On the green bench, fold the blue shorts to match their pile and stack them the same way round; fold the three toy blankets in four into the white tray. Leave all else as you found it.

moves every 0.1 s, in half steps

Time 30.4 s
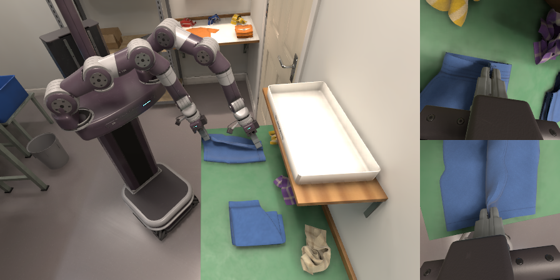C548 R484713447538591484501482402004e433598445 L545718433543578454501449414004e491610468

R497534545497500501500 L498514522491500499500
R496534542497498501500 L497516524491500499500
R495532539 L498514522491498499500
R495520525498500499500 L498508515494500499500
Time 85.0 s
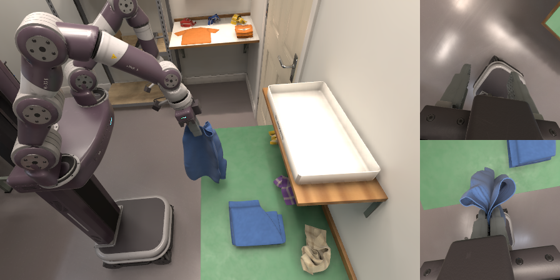C548 R482643388525597500502500400008e412549369 L437691494509599505544500410059e418565483

hold
hold
hold
hold
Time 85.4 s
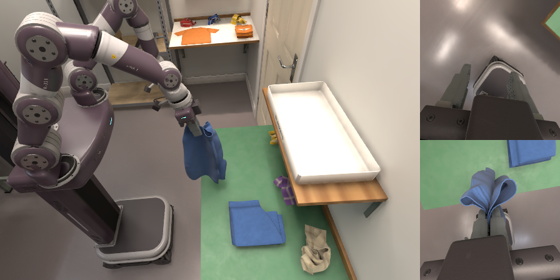C548 R482643388525597500502500400008e412549369 L437691494509599505544500410059e418565483

hold
hold
hold
hold
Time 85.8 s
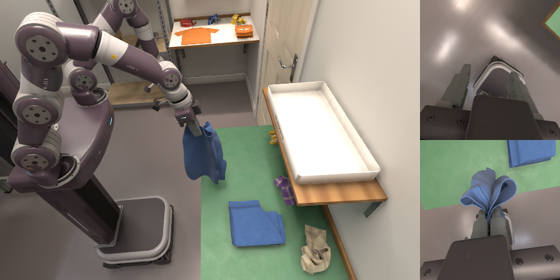C548 R482643388525597500502500400008e412549369 L437691494509599505544500410059e418565483

hold
hold
hold
hold
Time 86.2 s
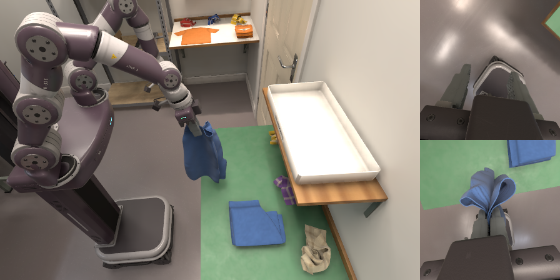C548 R482643388525597500502500400008e412549369 L437691494509599505544500410059e418565483

hold
hold
hold
hold
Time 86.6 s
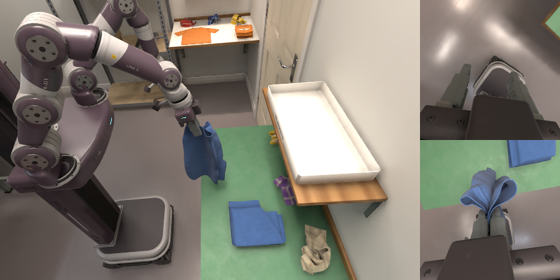C548 R482643388525597500502500400008e412549369 L437691494509599505544500410059e418565483

hold
hold
hold
hold
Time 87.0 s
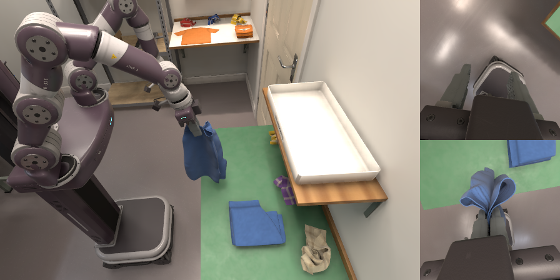C548 R482643388525597500502500400008e412549369 L437691494509599505544500410059e418565483

hold
hold
hold
hold
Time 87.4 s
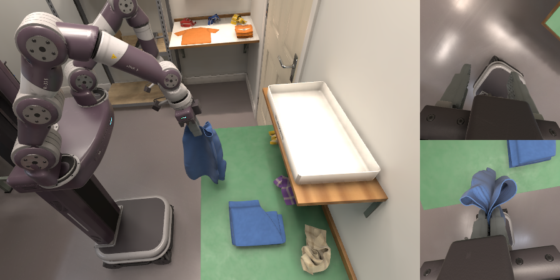C548 R482643388525597500502500400008e412549369 L437691494509599505544500410059e418565483

hold
hold
hold
hold
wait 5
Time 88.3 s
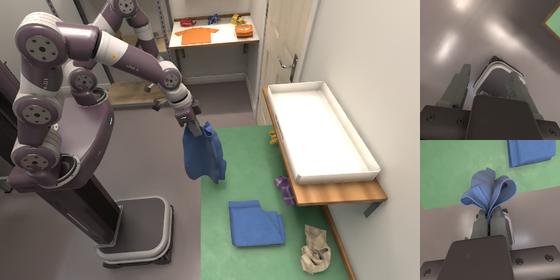C548 R482643388525597500502500400008e412549369 L437691494509599505544500410059e418565483

L506500482495512492503
L515502467493524484505
L517502459491530480500
L517502459491530480500
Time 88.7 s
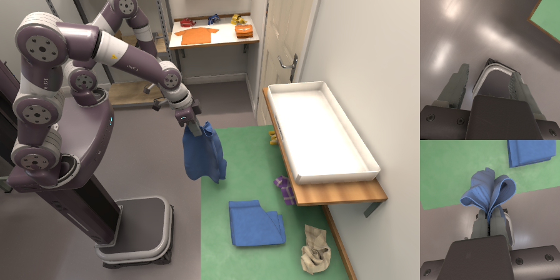C548 R482643388525597500502500400008e412549369 L440691489518598499532493405064e418566483

L517502456488530481500
L517504456488530481503
L516504458488530481500
L516502458489530479500
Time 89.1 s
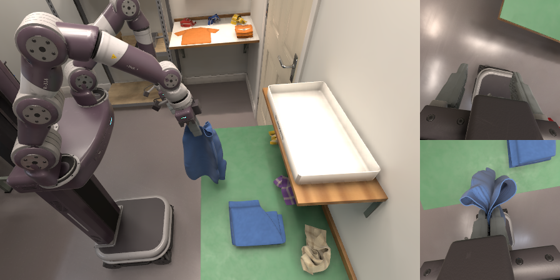C548 R482643388525597500502500400008e412549369 L444692480529595486509482402067e419568484

L516502458489530479500
L514502457490530482504
L514502457490528482500
L516500458489528479500
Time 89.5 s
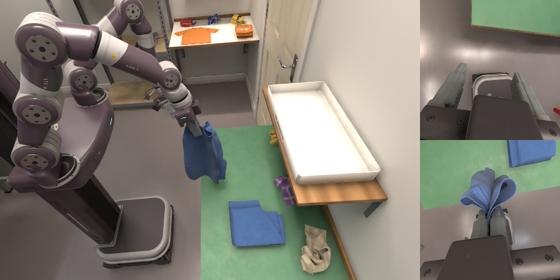C548 R482643388525597500502500400008e412549369 L447693472537588472485476404071e422572486

L516500458489530479500
L513500459488530481504
L513500459490530482500
L513500459491530480500
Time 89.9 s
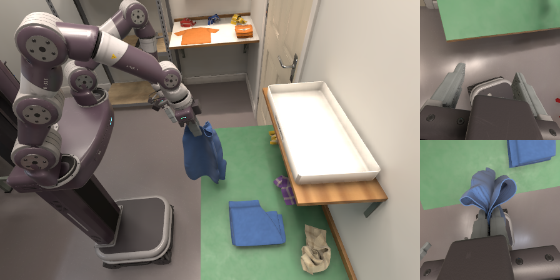C548 R482643388525597500502500400008e412549369 L451693464541580457462472412075e424577487

L514500457489530479500
L514500457489530479504
L511500458490530482500
L511500458490528482500
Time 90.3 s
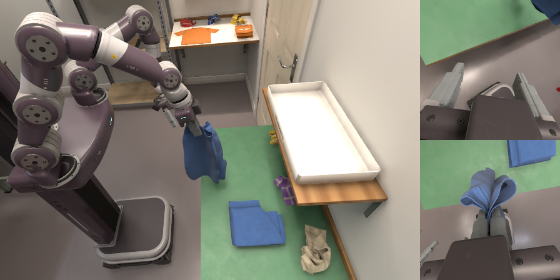C548 R482643388525597500502500400008e412549369 L454693455540571442440472425079e428583487

L513500459488528481500
L511500458489530479503
L510500459491530480500
L512498460491528480500
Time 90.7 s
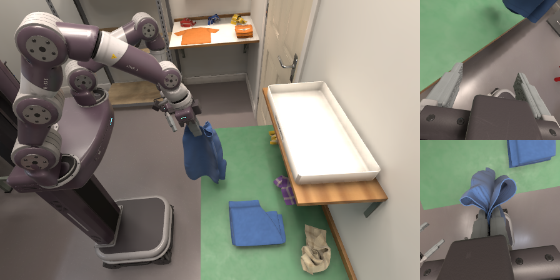C548 R482643388525597500502500400008e412549369 L456694447536561430424476439082e432590486

L510498459490528482500
L510500459488530481504
L509500461489530479500
L509500461491528480500
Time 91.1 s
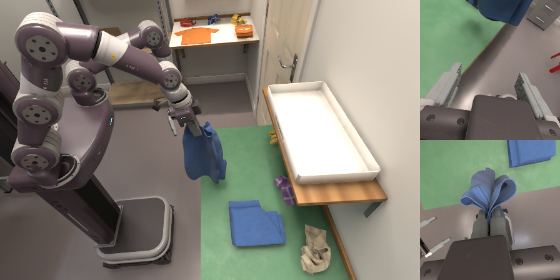C548 R482643388525597500502500400008e412549369 L459694438527550417409484461086e436596483

L509500461491528480500
L507500460490530482504
L507500460488530481500
L508500463490526482500
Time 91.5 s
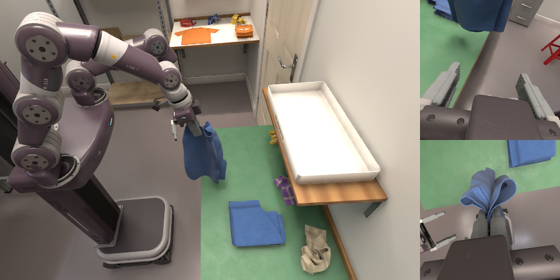C548 R482643388525597500502500400008e412549369 L461694430514540410402495483090e440603478

L504500477494516487500
L501498491
hold
hold
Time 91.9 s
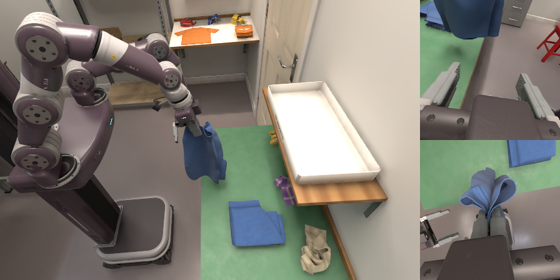C548 R482643388525597500502500400008e412549369 L462695428509537408401500490090e441606476

hold
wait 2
L500498500
hold
hold
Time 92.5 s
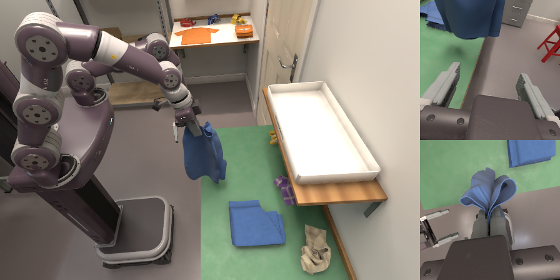C548 R482643388525597500502500400008e412549369 L463695428510537408401500490090e441606476

hold
R498498499500502500500
R496498495500512500500 L498500496500498500500
R494498494502522501500 L495502492500494500500
R491498495502526501500 L493502491500492500500
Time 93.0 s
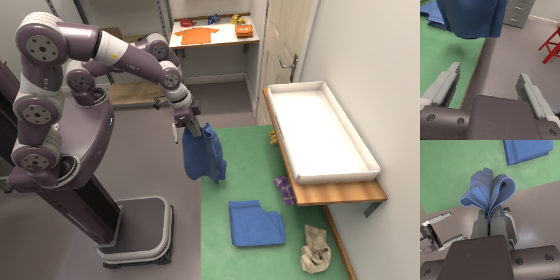C548 R481643387524597498491500400008e412549370 L462695427512537408401500487090e441606476

R490498494500526500500 L495502492500492500500
R490498494500526500500 L495502492500492500500
R491498495502526501500 L495502492500492500500
R491500495502526501500 L496500491500492500500
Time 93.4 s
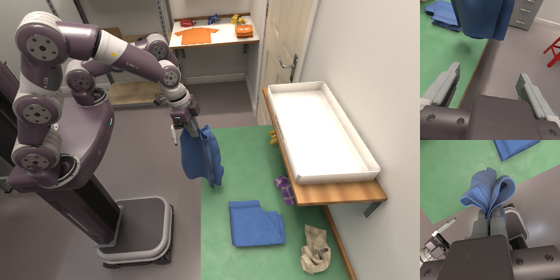C548 R480643387523597495475500403008e411549370 L462696426517537409402500482090e441606476

R491500495500526500500 L496502491500494500500
R491500495500528500500 L495502492500494500500
R491498495500528500500 L495502492500492500500
R490498494502526501500 L495500492500492500500
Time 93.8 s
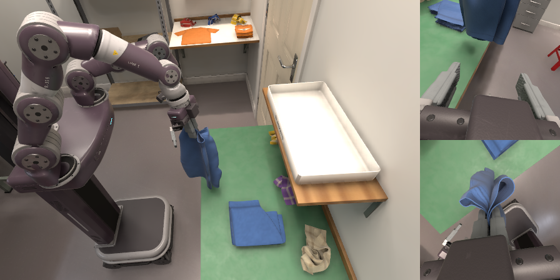C548 R478644386521597490455500411008e412549371 L461697424522537410403500476090e441606475

R490498494502526501500 L495500492501492498500
R490500494500526500500 L496502491501492498500
R491500495499526502500 L494502490500492500500
R491500495501526503500 L493502491500494500500
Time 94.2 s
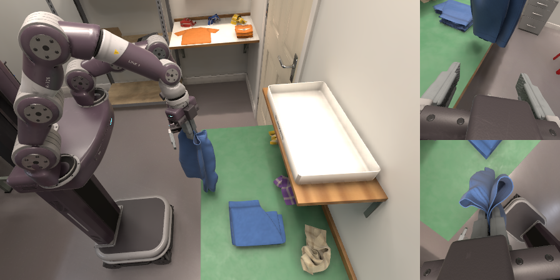C548 R477644385518597486439500421008e412550372 L460697422527537411404500471090e442606474

R491498495502526501500 L495502492500494500500
R490498494500526500500 L495502492500492500500
R490498494500526500500 L495502492500492500500
R489500496500528500500 L495502492500492500500
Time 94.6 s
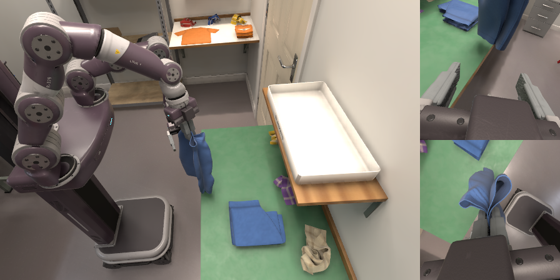C548 R475644384514598484425500434008e412550372 L460698421532537413406500466090e442607473

R490500497502528501500 L495502492500492500500
R491500495502526501500 L495500492500492500500
R491498495500526500500 L495500492500492500500
R491498495500526500500 L496502491500492500500
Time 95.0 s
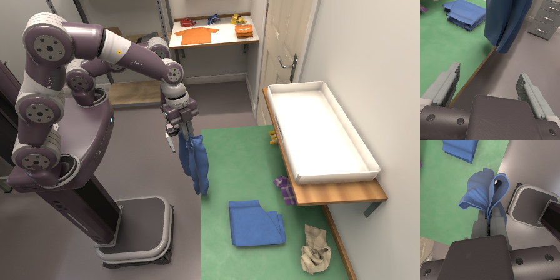C548 R474644383511598482415500448008e413551372 L459698420536537415408500461090e442608471

R491498495500524500500 L495502492500494500500
R493498496500516500500 L496500495500496500500
hold
hold
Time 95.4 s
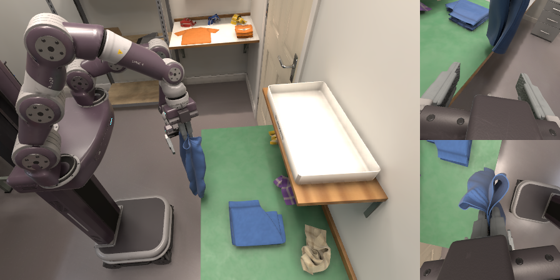C548 R473644383509598480409500458008e413551372 L459699419539537416409500458090e442608470

hold
hold
hold
hold
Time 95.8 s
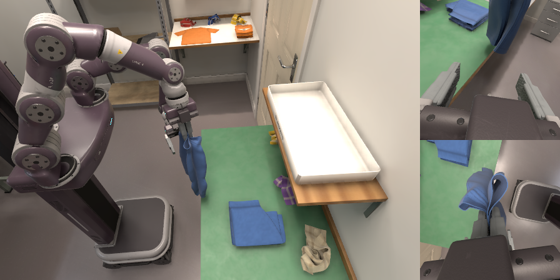C548 R473644383509598480409500458008e413551372 L459699419539537416409500458090e442608470

hold
hold
hold
hold
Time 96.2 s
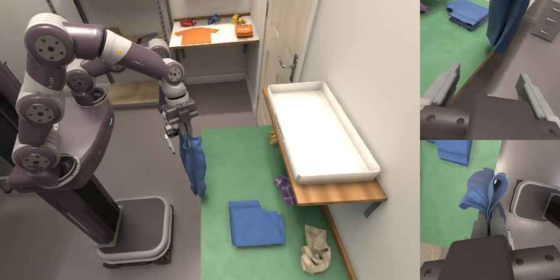C548 R473644383509598480409500458008e413551372 L459699419539537416409500458090e442608470

hold
hold
hold
hold
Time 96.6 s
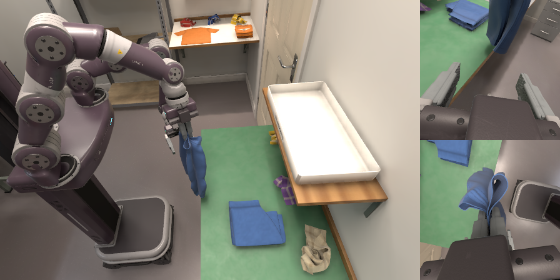C548 R473644383509598480409500458008e413551372 L459699419539537416409500458090e442608470

hold
hold
L505498475
L512498452498502499497
L517498440
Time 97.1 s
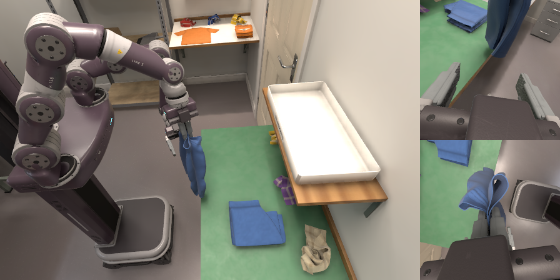C548 R473644383509598480409500458008e413551372 L460699414538537415409500459087e444609465

L519498441498502499500
L519498441498502499500
L516498442497502498500
L518498443
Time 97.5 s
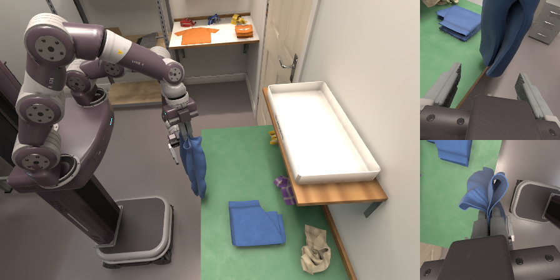C548 R473644383509598480409500458008e413551372 L465699402537535414408500460087e445609452

L518498443498502499497
L518496443
L514496445498502499500
L509498466
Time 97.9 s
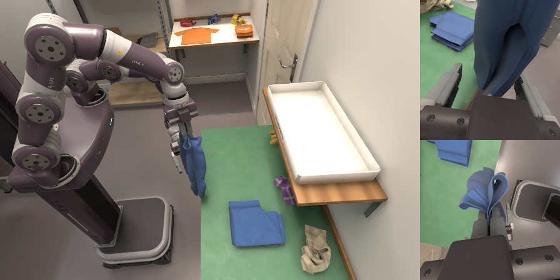C548 R473644383509598480409500458008e413551372 L468699390536534413408500461084e445610441

hold
hold
hold
hold
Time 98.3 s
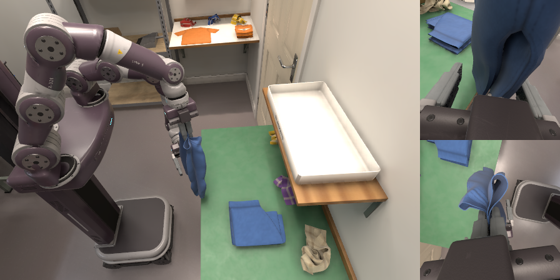C548 R473644383509598480409500458008e413551372 L469699389536534413408500461084e445610440

hold
L497498501
hold
hold
L497498501
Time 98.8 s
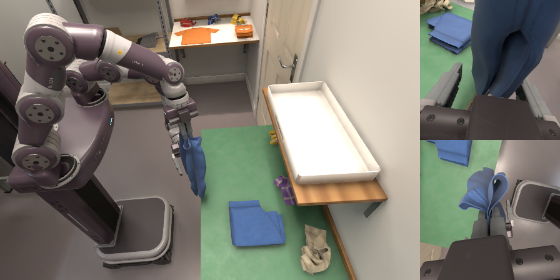C548 R473644383509598481409500458008e413551372 L469699389536534413408500461084e445610440

hold
hold
hold
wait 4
L504504493500500500496
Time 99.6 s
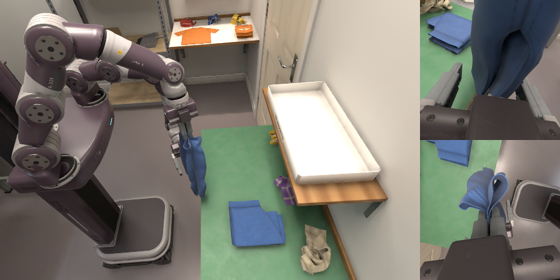C548 R473644383509598481409500458008e413551372 L469699389536534413408500461084e445610440

L511510486500500500481
L512512484
L509510489
L503504495
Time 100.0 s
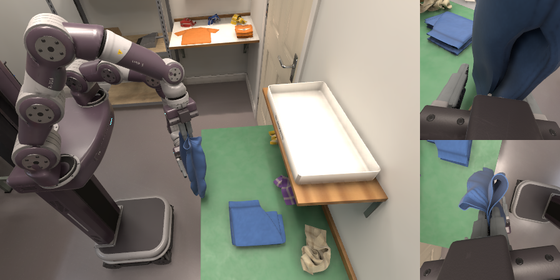C548 R473644383509598481409500458008e413551372 L471701387536534413408500462065e445613438

L499500497
hold
L498498499500500500480
hold
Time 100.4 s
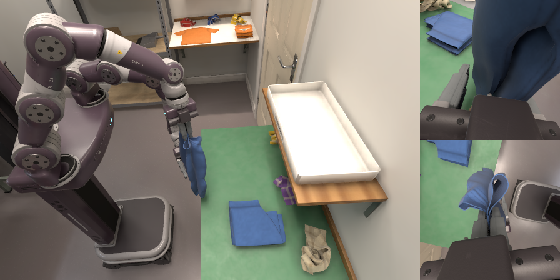C548 R473644383509598481409500458008e413551372 L471702386536534413408500462048e445613438

hold
hold
L499498502500498500490
L497498501500498500490
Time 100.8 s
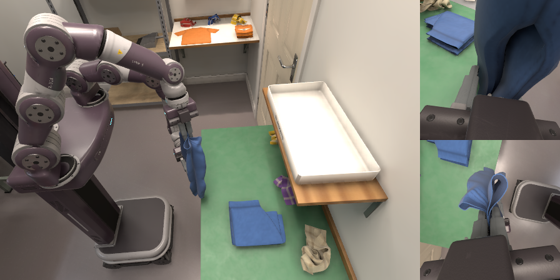C548 R473644383509598481409500458008e413551372 L471702386536534413408500461035e445613438

L497498501500500500490
hold
hold
hold
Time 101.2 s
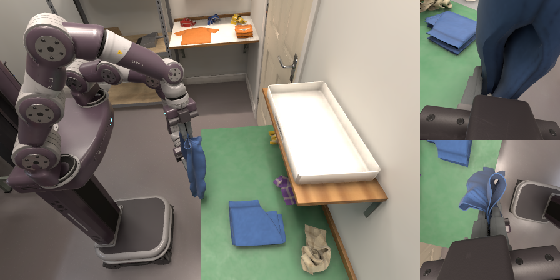C548 R473644383509598481409500458008e413551372 L471702386536534413408499461025e445613438

hold
hold
hold
hold
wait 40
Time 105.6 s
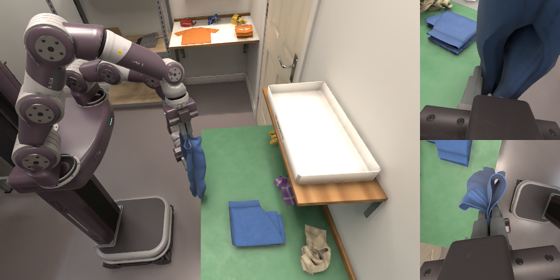C548 R473644383509598481409500458008e413551372 L471702386536534413408499461025e445613438

L498498499501500498490
L498498499501500498490
L498498499500500500490
L497498501498500499492
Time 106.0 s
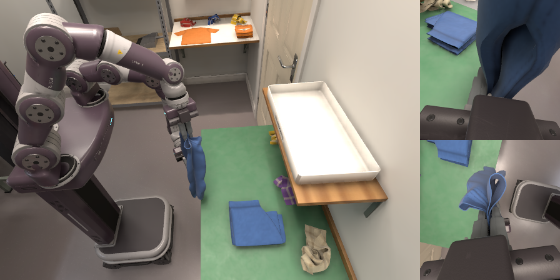C548 R473644383509598481409500458008e413551372 L471702386536534414408500461014e445613438

L497498501498500499495
L497500501500500500500
hold
hold
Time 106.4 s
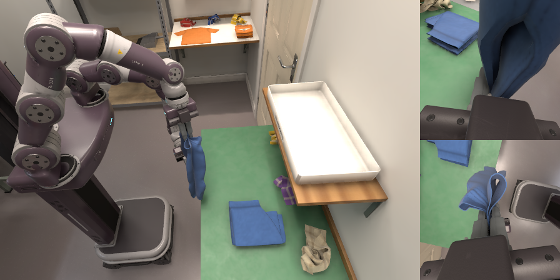C548 R473644383509598480409500458008e413551372 L471702386537534413408500461009e445613438

L498498499500500500495
L500498500500500500495
L500498500500500500495
hold
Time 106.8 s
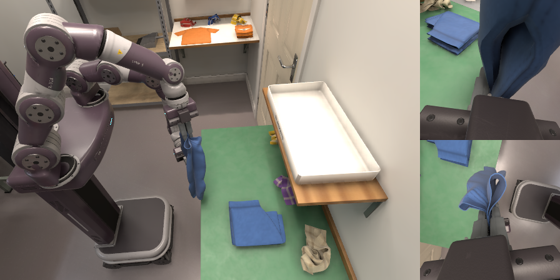C548 R473644383509598481409500458008e413551372 L471702386536534413408500461009e445613438

hold
hold
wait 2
R503498483503492495500 L506494510512498495500
R509500468506482490500 L514492520526496492500
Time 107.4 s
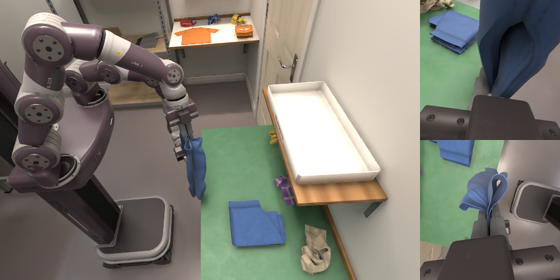C548 R474644381512598482411502454008e413550372 L473701388538538416408504460009e445612438

R510500459505476487500 L516488524533496492500
R510500459505476487500 L517488522533496492500
R512502460505476487500 L517486522533494492500
R512504463505476487500 L517484522532494493500
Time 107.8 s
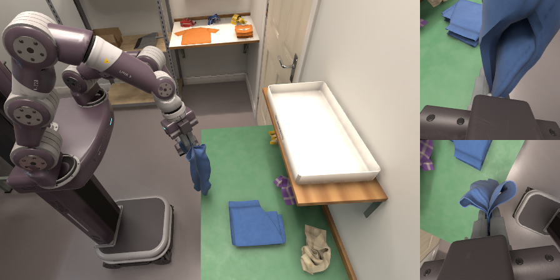C548 R477645372523597490421512440008e410548366 L476699392543554428410518460008e443601436

R512504463505476487500 L519482523533494492500
R511506465505476487500 L518480520531494491500
R511510465505476487500 L518478520531494491500
R511512465505476487500 L517478519533494492500
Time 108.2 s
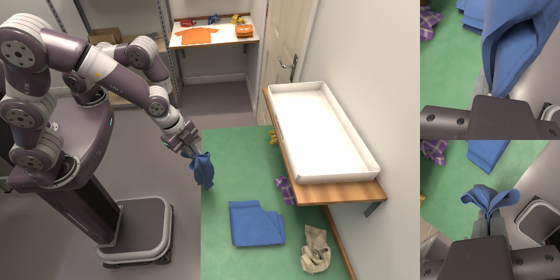C548 R480648365532595499434522428008e409547361 L481695397549566443413533463008e439590434

R511512465504476486500 L518476517533496492500
R510514467504476486500 L518474517533496492500
R511514469505476487500 L518474517531494491500
R511516469505476487500 L517472515531494491500
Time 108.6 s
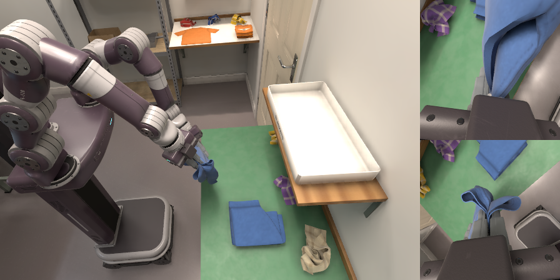C548 R483651358540591510449531419008e411548355 L485690400555574461417546469008e434582429

R513518470504476486500 L518470513533494492500
R512518472504474486500e523518469 L517468510533494492500
R512520477504474486500e525520466 L515468509531494491500
R513520478505476484500e528524465 L517468510531494491500
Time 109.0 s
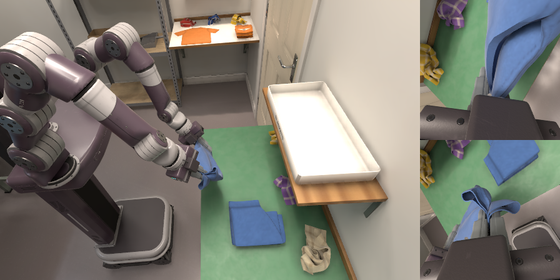C548 R485656353545587519465537414008e415551349 L488685402560577478420556477008e429576424

R514522480505476487500e528526465 L517468510531494491500
R514522480505476487500e529530466 L517464507531496491500
R513522482505476484500e528532465 L516464505533496492500
R512522484505476484500e529532463 L516466505533494492500e490496485
